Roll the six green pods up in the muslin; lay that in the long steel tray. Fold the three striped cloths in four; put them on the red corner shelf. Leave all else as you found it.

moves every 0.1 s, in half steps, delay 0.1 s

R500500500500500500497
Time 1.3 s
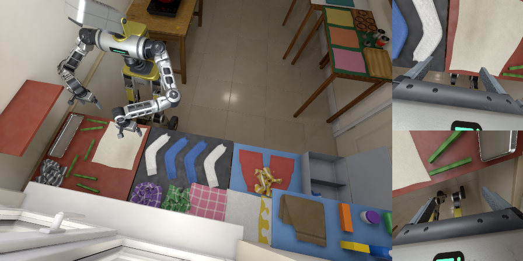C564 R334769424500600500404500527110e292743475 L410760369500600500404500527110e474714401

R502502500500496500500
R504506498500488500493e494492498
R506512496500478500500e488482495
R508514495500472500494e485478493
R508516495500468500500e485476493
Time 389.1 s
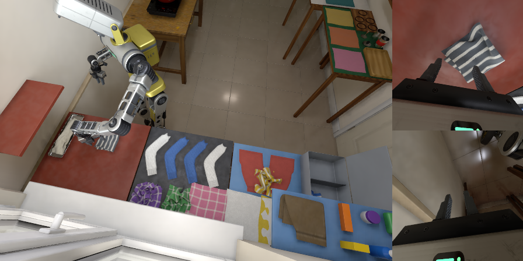C564 R316807502487598489593509464029e379743552 L349786365504600502591496542072e413704353

L491538493502492498500
L494528494500492498500
L496520496500494498500
L498510498
hold
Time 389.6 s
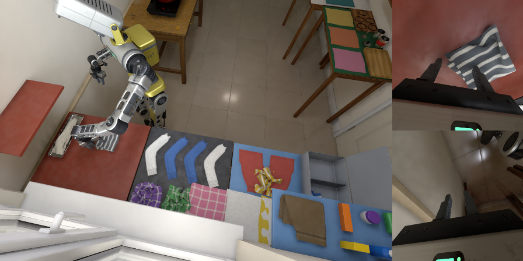C564 R316807502487598489593509464029e379743552 L346794363506600504587493549072e408708357

L500500500
hold
L500502500
L500510500
L500516500
L500508500
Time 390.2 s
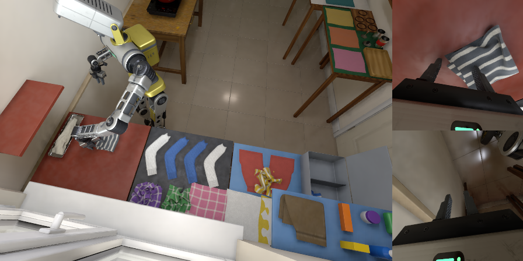C564 R316807502487598489593509464029e379743552 L346796363506600504587493549072e408709357

hold
hold
L500502500
L500504500
L500504500500500500496
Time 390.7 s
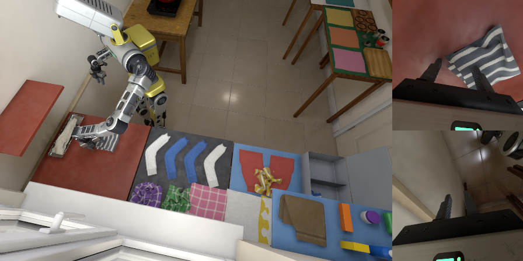C564 R316807502487598489593509464029e379743552 L346797363506600504587493549072e407710357

L500502500
L500502500
L500504500
L500504500500500500494
hold
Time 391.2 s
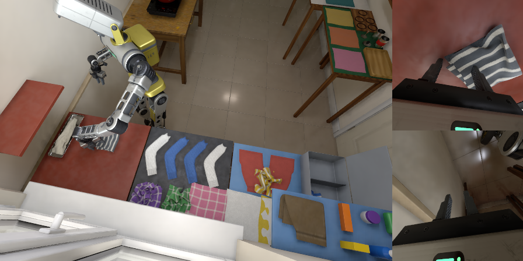C564 R316807502487598489593509464029e379743552 L346798363506600504587493549063e407710358

L500502500500500500491
L500504500500500500490
L500504500500500500497
hold
L500506502502500498492
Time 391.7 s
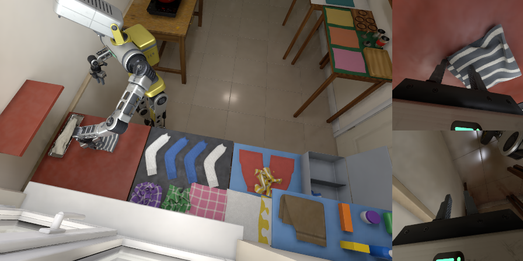C564 R316807502487598489593509464029e379743552 L346798363506600503587493549051e407710358

hold
L500506500500500498496
hold
L502504500502500498493
hold
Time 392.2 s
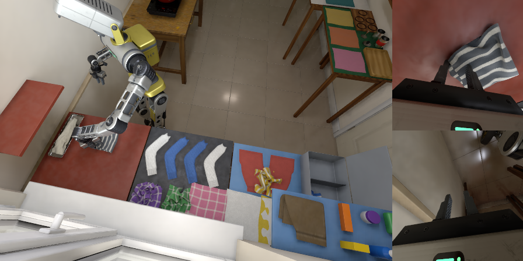C564 R316807502487598489593509464029e379743552 L346798363507600504587492549032e406710358

L502506500502500498495
hold
L500506500500500498493
hold
L500504500502500498493
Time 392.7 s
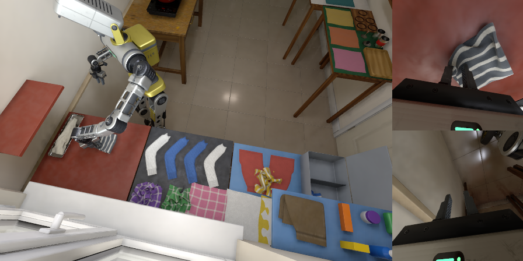C564 R316807502487598489593509464029e379743552 L346798363509599505586490549021e406711359

hold
L500506500502500498495
hold
L502506498500500498494
L502504498502500498495
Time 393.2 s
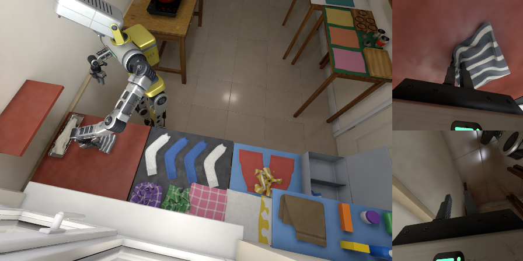C564 R316807502487598489593509464029e379743552 L346798363511599506586487549006e405711360

L502506498502500498500
L502506500502500498500
L502504500502500496500
L502506498500500498490
hold
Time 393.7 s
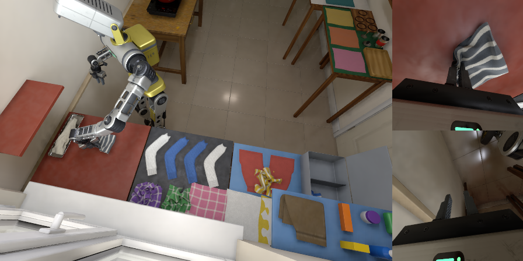C564 R316807502487598489593509464029e379743552 L346798363513599508586484549006e404711360

hold
hold
L502506500
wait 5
L504498500
L506488502498500502500
L506478502496500506500
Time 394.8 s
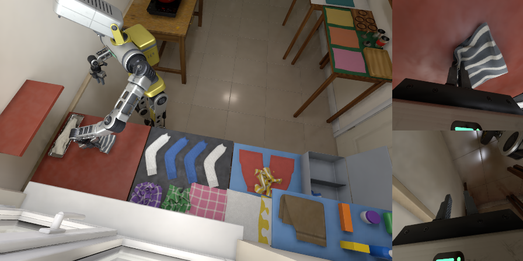C564 R316807502487598489593509464029e379743552 L347797363513599507586485549005e404711360

L506470502495500508500
L508468503495500508500
L508468503497502508500
L506466504497502508500
L506468504495500508500
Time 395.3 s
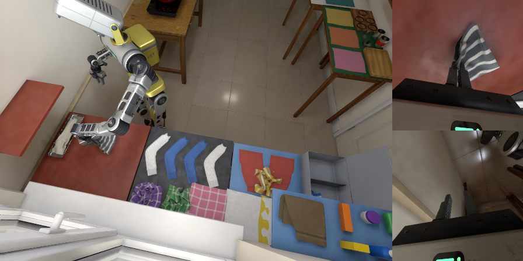C564 R316807502487598489593509464029e379743552 L349789364505600503587494548005e411706354

L504476504496500506500
L504484502498500504500
hold
hold
L500500500
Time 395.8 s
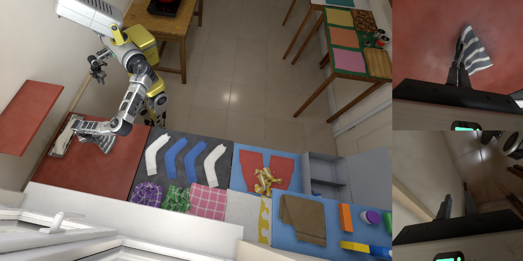C564 R316807502487598489593509464029e379743552 L350784364500600500587499549005e416703352

hold
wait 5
L500484502498492504500
L502464504497484508500
L504446504495476512500
L504436504495470514500e533466484
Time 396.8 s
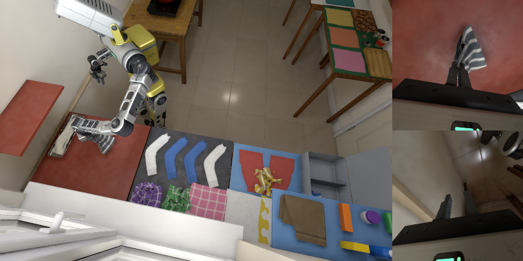C564 R316807502487598489593509464029e379743552 L350779365496600498583504556005e418701351

L504430504495468516500
L506430506495468516500
L504430504493468517500
L504432504493468517500
L502434504495468516500
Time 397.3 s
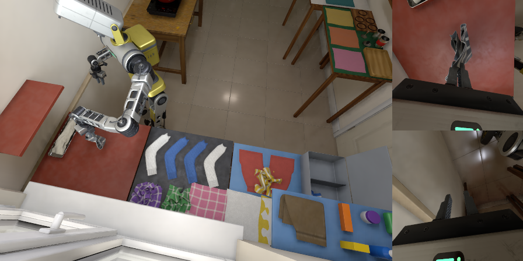C564 R316807502487598489593509464029e379743552 L351759366482598489560520577005e427693347

L502438504499468516500
L500448504501468518500
L498454504503470518500e518482497
L498456504505470518500
L498456506507470520500
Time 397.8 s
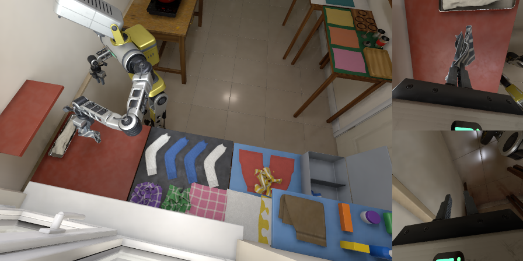C564 R316807502487598489593509464029e379743552 L352744367470594482531527591005e432688346

L498458506505470520500
L498458504505470520500
L498456504505470520500
L498456504505470520500
L496456504505468520500
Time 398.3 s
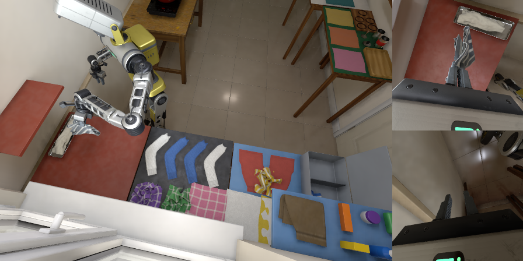C564 R316807502487598489593509464029e379743552 L351731369459588477498525597005e436686346

L496456504505468520500
L496456504505470520500
L496456504505470520500
L496456506507470520500e492484501
L494456506507472520500e492480501
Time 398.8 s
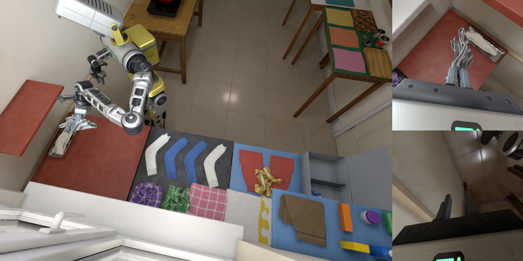C564 R316807502487598489593509464029e379743552 L350719370451581468466516593005e436683346

L493456509511474519500
L493456511516474521500
L493456509516476523500
L491456509516476523500
L491456511516476521500
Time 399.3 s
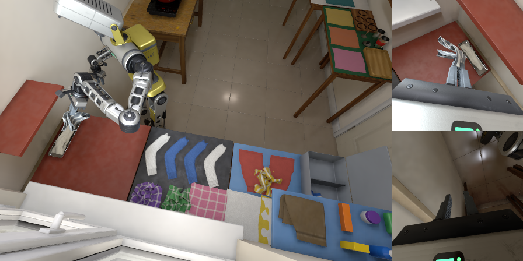C564 R316807502487598489593509464029e379743552 L348707372443574464443495582005e434680346

L491458511516476521500
L489458511516476523500
L489456511516476523500
L489456511516476521500
L489458511518476523500
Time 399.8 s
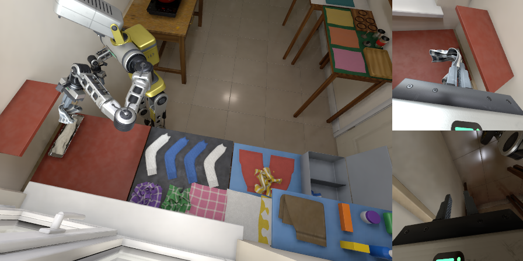C564 R316807502487598489593509464029e379743552 L346695375437567461429470564005e429677347

L487460509518476523500e479484508
L485462509516474521500e475478508
L483466511516476521500
L479470510516476523500
L469470512516478521500
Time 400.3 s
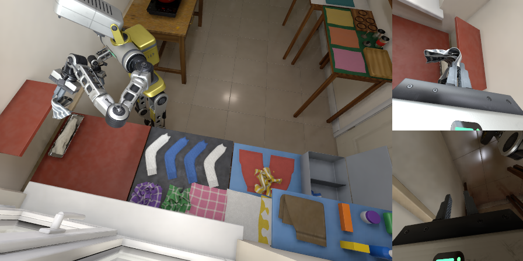C564 R316807502487598489593509464029e379743552 L341684378433560456425447540005e423673349

L459470515515480519500
L447476518515484517500
L437484519515486515500
L433492519515486513500
L431496519515488513500
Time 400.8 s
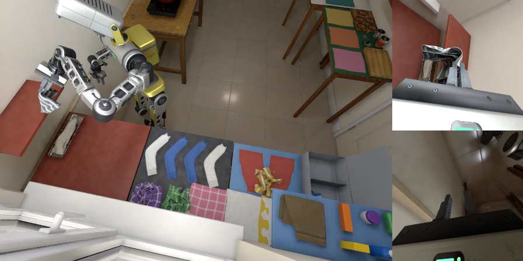C564 R316807502487598489593509464029e379743552 L327678383432557453430431518005e409670354

L431498519515488513500e452502528
L433498517515488513500e454498531
L433496517513490513500e454500533
L431496517513490513500e454504535
L431498517515488513500e455502539
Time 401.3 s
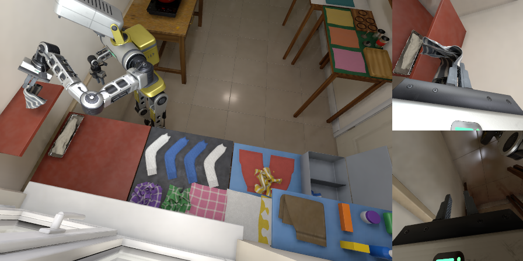C564 R316807502487598489593509464029e379743552 L308677388431555453438422500005e394671363

L431498519515488513500
L431496519513488513500
L435498517513490513500
L449498514511492511500
L465498509509494507500
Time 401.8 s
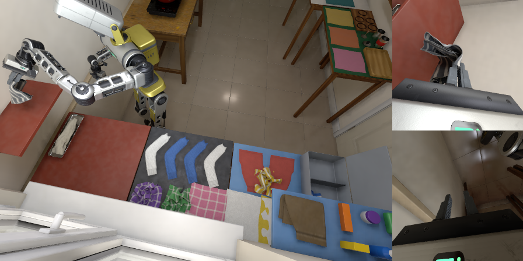C564 R316807502487598489593509464029e379743552 L290677392430554452448417482005e382672375

L482498503
hold
L500500500500500502500
hold
hold
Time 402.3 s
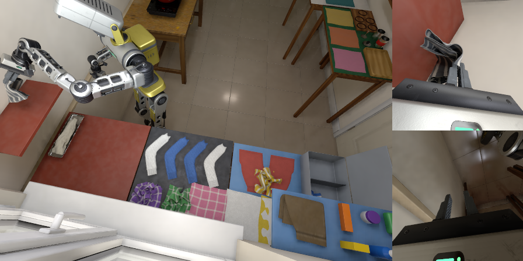C564 R316807502487598489593509464029e379743552 L286677393430553453451416479005e379672379

hold
hold
hold
hold
hold
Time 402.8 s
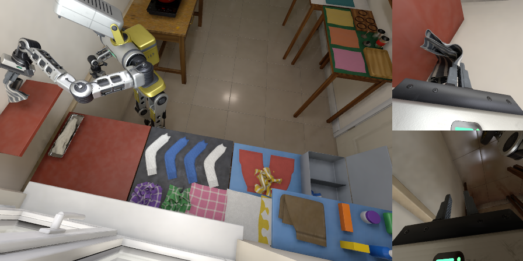C564 R316807502487598489593509464029e379743552 L286677393430553453451416479005e379672379

hold
hold
hold
L498508500
L496520500502498500500
L494530500502498502500
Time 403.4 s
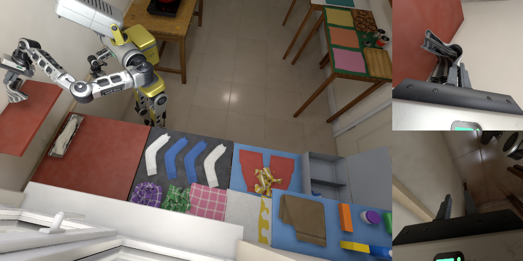C564 R316807502487598489593509464029e379743552 L286677393430553453451416479005e379672379

L494536500502498502500e500514496
L498538502502498502500
L503538508504498502500
L507538512504500500500
L513534513502500498500
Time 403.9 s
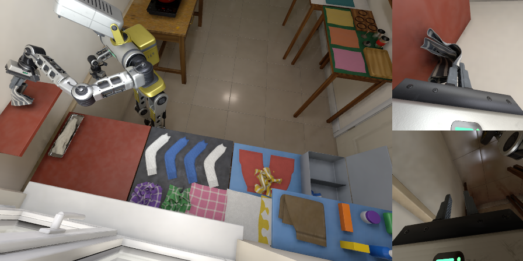C564 R316807502487598489593509464029e379743552 L285687394430553453452416476005e379677378

L519530517502500496500
L519530519
L519530519504498496500
L521532518504498496500e502508498
L522530520504500496500
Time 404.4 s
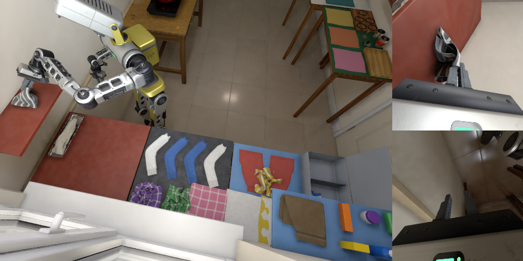C564 R316807502487598489593509464029e379743552 L290696399432556454450418474005e379682377

L521528518504500494500
L522530520504500494500
L522530520504500494500
L522526520506500494500
L524524520506500494500
